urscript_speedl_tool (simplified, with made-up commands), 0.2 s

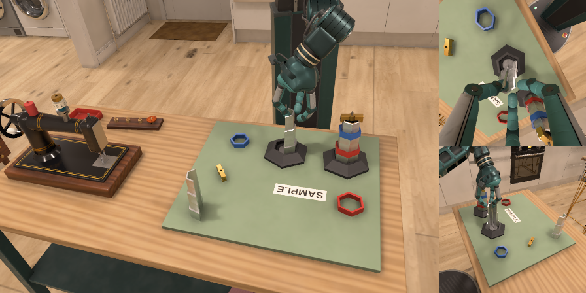R 136 557 780, -4 100 6, 99 3 11, 20, tips 0 -18 152, 16 9 152, -15 9 152. Base. Camera 713, -7 64 77, 99 11 0

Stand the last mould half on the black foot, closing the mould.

speedl(in_tool([0.000, 0.000, 0.000, 0.00, 0.00, 0.00]), a=5)
rq_move(218)
set_thumb([0.000, -0.003, 0.006])
set_index([0.000, 0.000, 0.000])
set_middle([0.000, 0.000, 0.000])
set_base([0.000, 0.000, 0.00])
